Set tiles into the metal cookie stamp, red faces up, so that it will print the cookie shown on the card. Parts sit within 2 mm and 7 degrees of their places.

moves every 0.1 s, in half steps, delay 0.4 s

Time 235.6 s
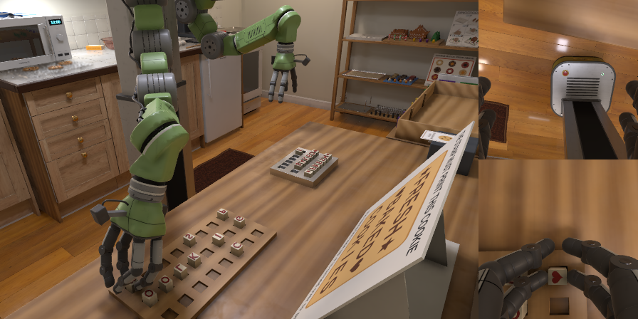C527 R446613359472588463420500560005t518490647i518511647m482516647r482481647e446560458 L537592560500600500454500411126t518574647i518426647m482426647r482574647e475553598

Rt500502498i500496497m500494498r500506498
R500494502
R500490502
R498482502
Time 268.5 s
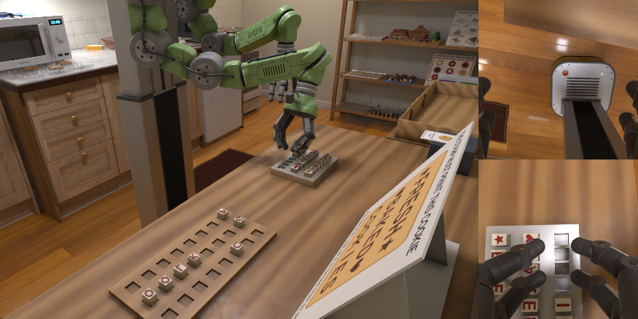C527 R531604470472588463420500560025t518480646i518521647m482520646r482479647e472557503 L537592561500600500454500411126t518574647i518426647m482426647r482574647e475553598

R444498410
R444500410
R444500412
R446498410
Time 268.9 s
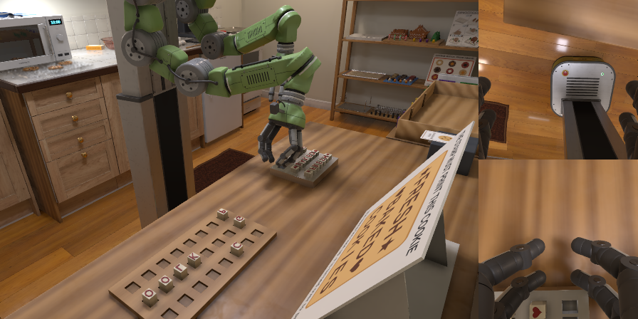C527 R519604450472589463420500560025t518480646i518521647m482520646r482479647e464560498 L537592561500600500454500411126t518574647i518426647m482426647r482574647e475553598

R446498410
R444498410
R444498410
R446498412
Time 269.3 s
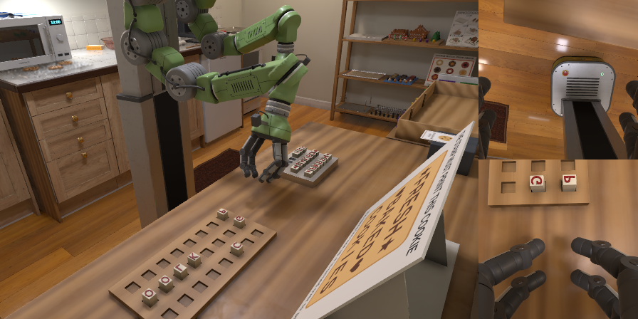C527 R506605431472589463420499560025t518480646i518521647m482520646r482479647e459562493 L537592561500600500454500411126t518574647i518426647m482426647r482574647e475554598

R446498412
R446498410
R446498410
R448498412
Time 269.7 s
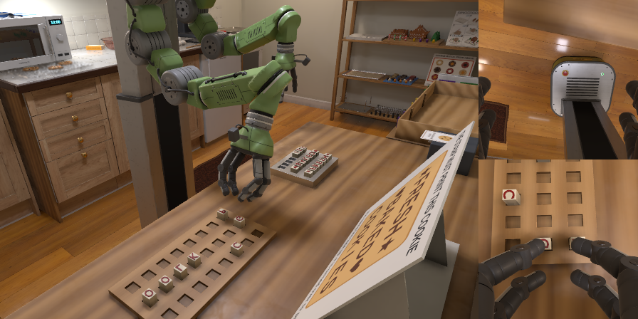C527 R494605411471589463420499560025t518480646i518521647m482520646r482479647e457563486 L537592561500600500454500411126t518574647i518426647m482426647r482574647e475554598

R452504420
R458512432
R468514450
R480514466
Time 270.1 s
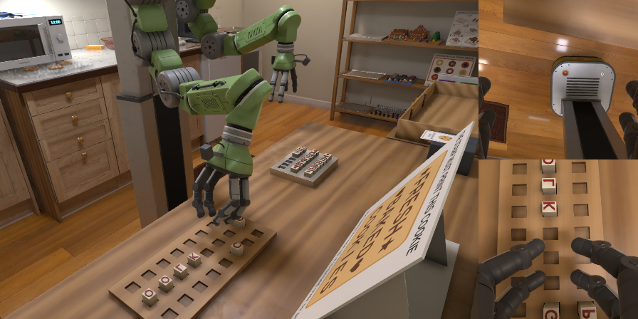C527 R482605391471589463420499560025t518480646i518521647m482520646r482479647e456562476 L537592561500600500454500411126t518574647i518426647m482426647r482574647e475554598

R490508484
hold
hold
hold
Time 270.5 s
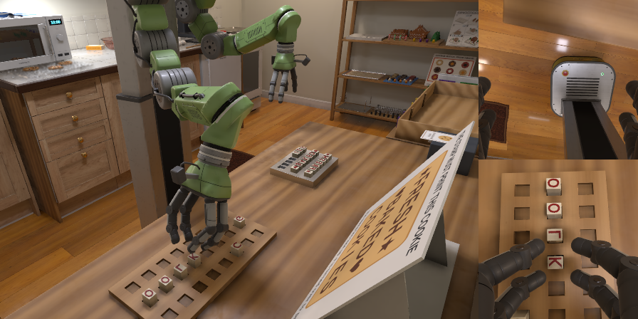C527 R473607376471589463420499561025t518480646i518521647m482520646r482479647e456559467 L537592560500600500454500411126t518574647i518426647m482426647r482574647e475554599

hold
hold
R502498504
hold
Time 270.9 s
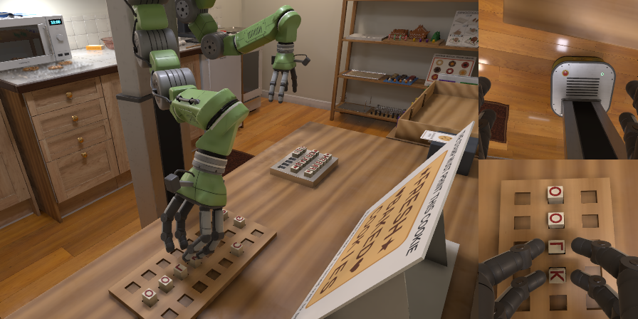C527 R471609374471588463420500560025t518480646i518521647m482520646r482479647e455559466 L537592560500600500454500411126t518574647i518426647m482426647r482574647e475554599

hold
hold
R500506504e500516500
R500514504e500518500
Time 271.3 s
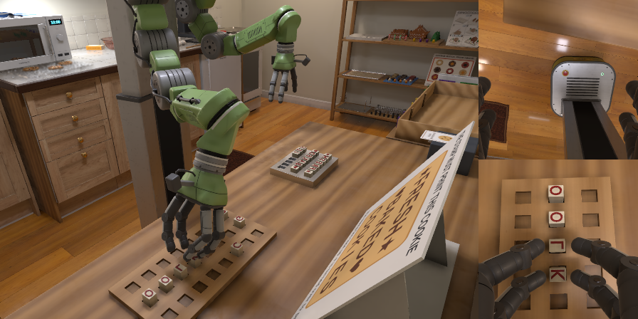C527 R472609374471588463420500560025t518480646i518521647m482520646r482479647e455559466 L537592560500600500454500411126t518574647i518426647m482426647r482574647e475553598

R498520502e500510500
R500516500t500502500i500497500m500498500r500503500
R500512502t500504500i500495500m500495500r500505500
R498504502t500504500i500495500r500505500
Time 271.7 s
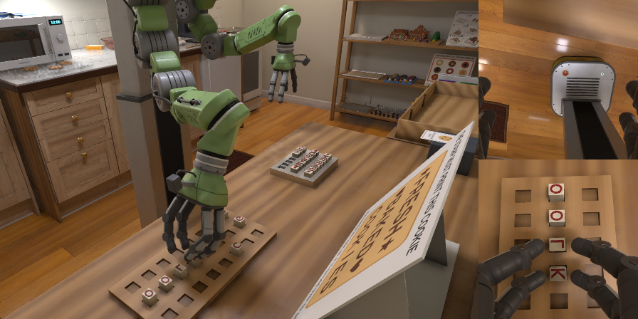C527 R472610374472588463420500560025t518480646i518521647m482520646r482479647e455561466 L537592561500600500453500411126t518574647i518426647m482426647r482574647e475554598

Rt500504500i500495500m500495500r500506500
Rt500504500i500495500m500500501r500501500
R500500502t500504500i500495500m500501500
R500500502t500504500i500495500
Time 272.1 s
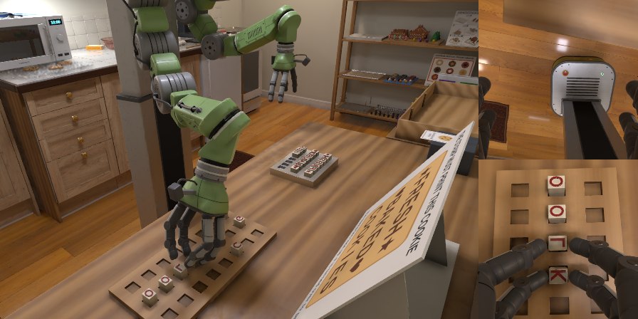C527 R472613374471588463420500560019t518483646i518518647m482518646r482482647e455562466 L537592560500600500453500411126t518574647i518426647m482426647r482574647e475554598

Rt500504500i500495500m500500499
Rt500504501i500495500
Rt500504501i500495500
Rt500505500i500495500
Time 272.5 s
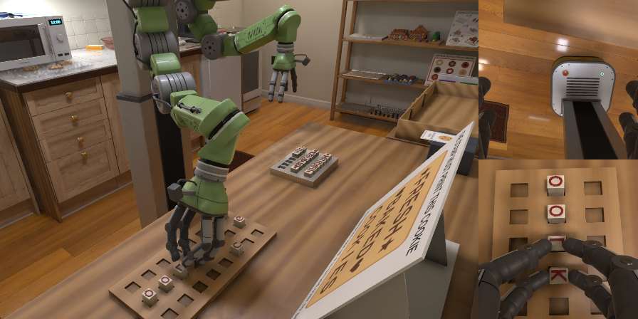C527 R472614374471588463420500560009t518487646i518512647m482518647r482483647e455562466 L537592561500600500454500411126t518574647i518426647m482426647r482574647e475554598

Rt500502499i500497499m500497499r500504499
Rt500505497i500492496m500491497r500510496
R498494502t500504497i500493496m500492498r500509497
R498488502t500502499i500496498m500495499r500505499
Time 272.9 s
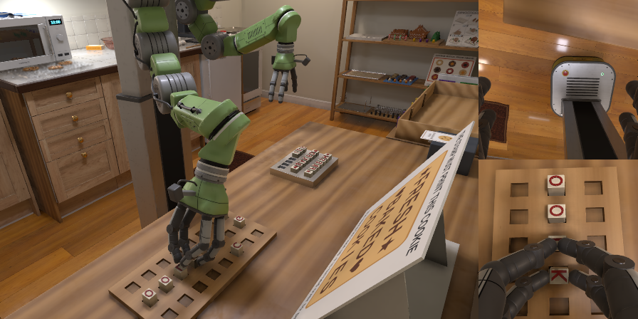C527 R472614374471588463420500560000t518492647i518507647m482518647r482483647e455562466 L537592560500600500454500411126t518574647i518426647m482426647r482574647e475554598

R500482502t500502499r500505499
R500476504i500497498r500505498
R500474502
R498476502
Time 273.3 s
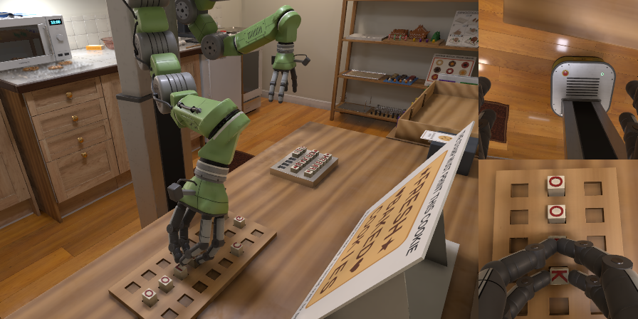C527 R472613374472588463420500560000t518493646i518505646m482517646r482485646e455562466 L537592560500600500454500411126t518574647i518426647m482426647r482574647e475554598

R498484502
hold
hold
hold
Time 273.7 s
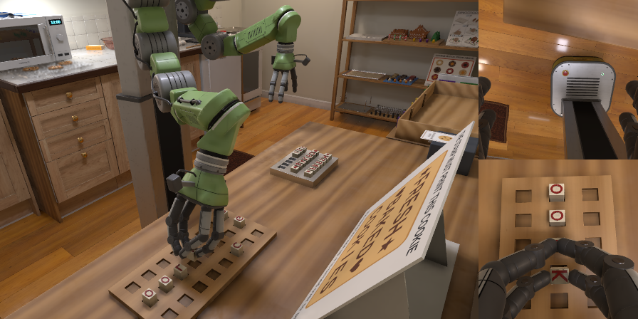C527 R472608374472588463420500560000t518493646i518506646m482517647r482485646e455561466 L537592561500600500454500411126t518574647i518426647m482426647r482574647e475554598

R502490508
R506482514
R514478530
R526480548
R538488570
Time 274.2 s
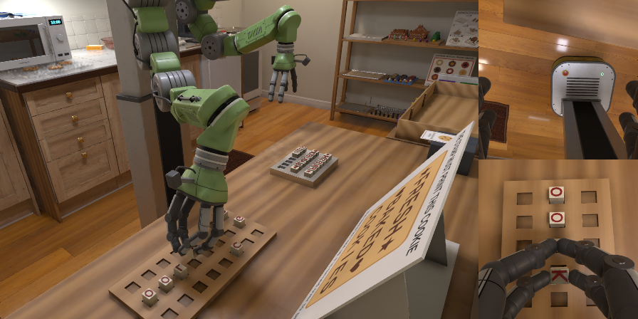C527 R472607374471588463420500560000t518493646i518506646m482517647r482485646e455561466 L537592560500600500454500411126t518574647i518426647m482426647r482574647e475554598

R546492584
R550496588
R550498590
R550500590
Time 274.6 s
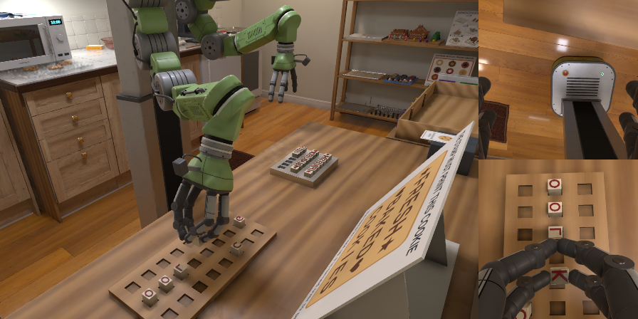C527 R476604380472588462420500560000t518493646i518506646m482517647r482485646e456561470 L537592560500600500454500411126t518574647i518426647m482426647r482574647e475554598

R550500590
R550500590
R552500590
R552498590
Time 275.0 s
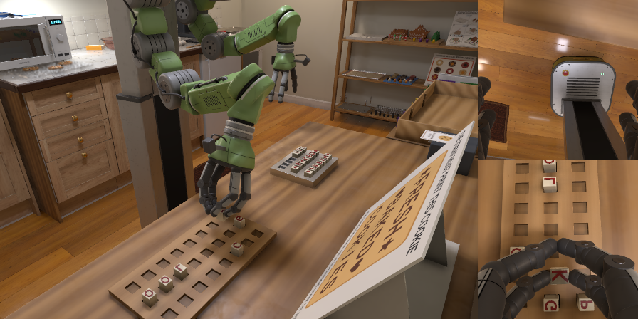C527 R486603398472588462420500560000t518493646i518506646m482517647r482485646e457564481 L537592561500600500454500411126t518574647i518426647m482426647r482574647e475554598

R552500590
R550500590
R550500590
R552500590
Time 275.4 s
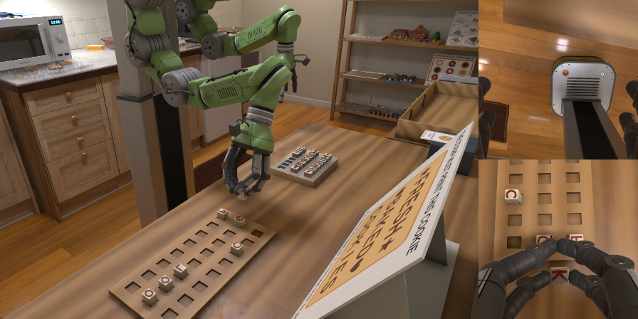C527 R498603417472588462420500560000t518493646i518506646m482517647r482485646e457564489 L537592561500600500454500411126t518574647i518426647m482426647r482574647e475554598

R550500590
R550500590
R550500590
R550500590
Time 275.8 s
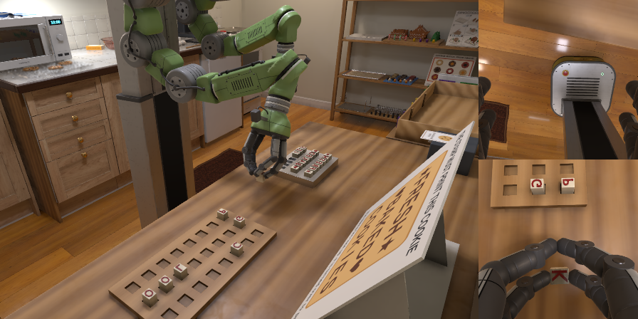C527 R509602436472588462420500560000t518493646i518506646m482517647r482485646e460563495 L537592561500600500454500411126t518574647i518426647m482426647r482574647e475554598

R550500588
R546504580
R538508568
R526510550
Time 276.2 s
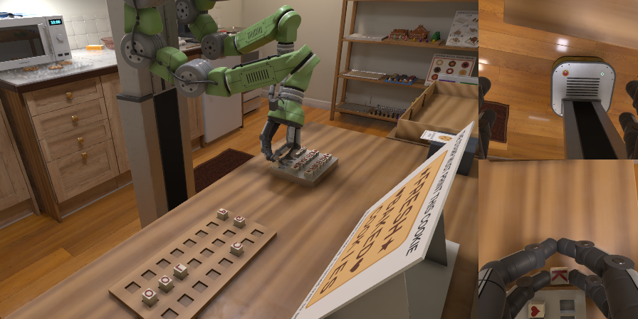C527 R521603456471588462420500560000t518493646i518506646m482517647r482485646e465560499 L537592561500600500454500411126t518574647i518426647m482426647r482574647e475554598

R516508534
R508506518
Re498472502
hold
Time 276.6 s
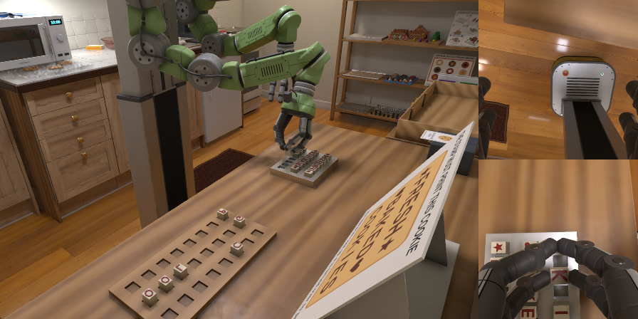C527 R531604473471588462420500560000t518493646i518506646m482517647r482485646e473558504 L537592561500600500453500411126t518574647i518426647m482426647r482574647e475554598

hold
hold
hold
R496498498
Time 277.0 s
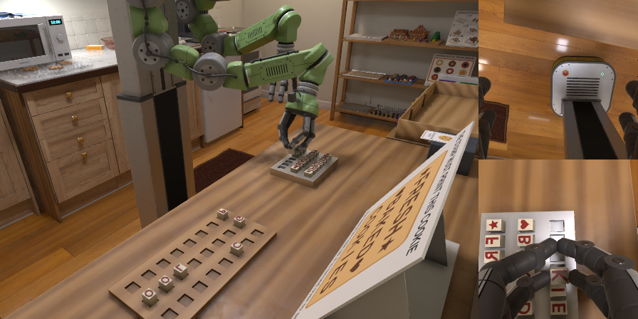C527 R534605478471588462420500560000t518493646i518506646m482517647r482485646e475558505 L537592561500600500454500411126t518574647i518426647m482426647r482574647e475554598

hold
hold
hold
R498504500
R500510500
